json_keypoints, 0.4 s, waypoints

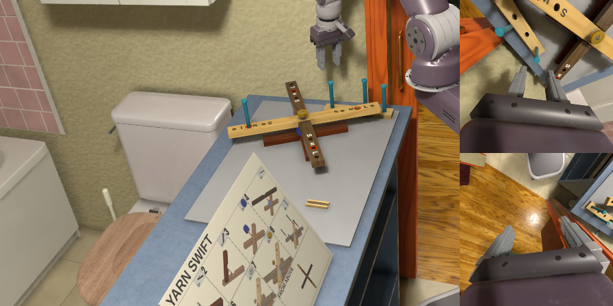R 319 -146 311, 0 0 -100, 0 100 0, 94. L 511 257 179, 11 2 -99, -7 100 1, 39. Base. Camera -1062 898 1078, 81 -15 -57, -29 -94 -16
{"right": {"points": [318.7, -145.8, 430.7, 318.5, -203.0, 310.8, 318.5, -89.0, 310.7]}, "left": {"points": [497.3, 254.5, 297.8, 509.0, 286.7, 179.0, 512.9, 227.5, 178.1]}, "base": [0.0, 0.0, 0.000]}

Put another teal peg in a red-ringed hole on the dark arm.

{"right": {"points": [318.7, -145.5, 430.7, 318.6, -202.6, 310.8, 318.6, -88.6, 310.7]}, "left": {"points": [497.8, 256.1, 226.2, 509.6, 286.5, 107.0, 513.5, 227.3, 107.1]}, "base": [0.1, 0.0, 0.000]}
